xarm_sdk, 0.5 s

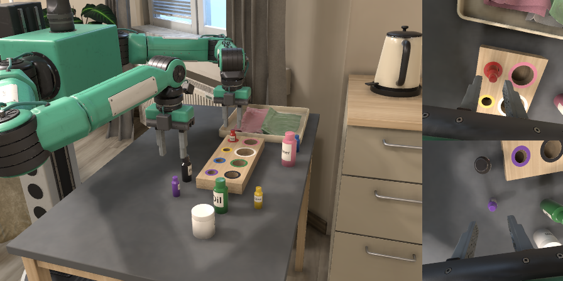R 485 -207 933, 0 1 -100, 100 -1 0, 46. L 559 109 894, 0 0 -100, 100 0 0, 33. Base. Camera 863 -1016 1355, -29 87 -41, 95 31 -4
right.set_servo_cartesian([485.2, -206.8, 932.6, -179.8, -0.3, 89.7])
right.set_gripper_position(355)
left.set_servo_cartesian([558.7, 108.7, 894.1, -179.9, 0.0, 89.9])
left.set_gripper_position(254)
base.move(0.0, 0.0, 0.0)

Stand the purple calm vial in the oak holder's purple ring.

right.set_servo_cartesian([485.4, -206.9, 931.2, -179.7, -0.3, 89.7])
left.set_servo_cartesian([562.3, 110.2, 900.7, -179.9, 0.0, 89.9])
base.move(-0.1, 0.1, 0.0)
